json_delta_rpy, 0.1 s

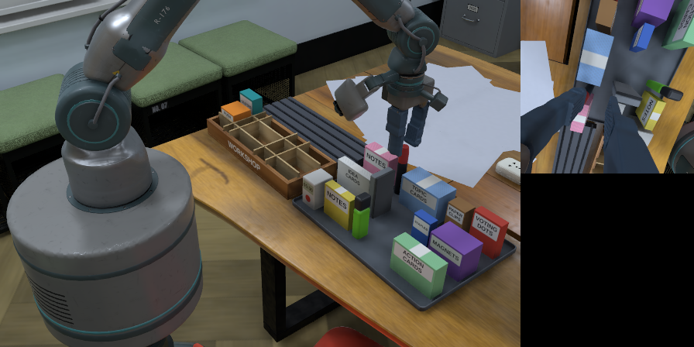R 444 -402 912, 0 1 -100, -93 36 0, 33. Base. Camera -513 -756 1556, 66 48 -58, 57 -82 -3

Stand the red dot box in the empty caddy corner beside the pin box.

{"arm": {"position": {"x": -4.8, "y": -23.1, "z": -0.3}}}
